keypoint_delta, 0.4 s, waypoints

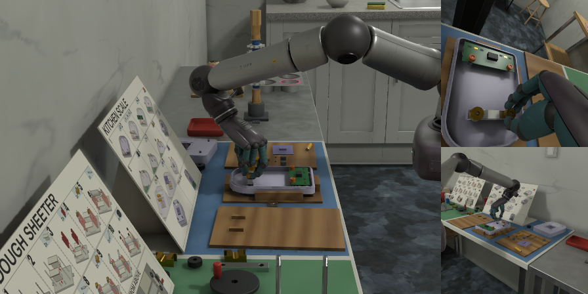R 58 584 1507, -1 100 2, 84 2 -54, 9, tips 14 33 124, 24 56 126, 7 59 125, -10 42 57, -22 42 51. Base. Camera 641, -1 33 94, 100 2 0

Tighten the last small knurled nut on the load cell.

R499500501527500502477500494t505510497i499495498m500496498r500501499l500500500 B501500500
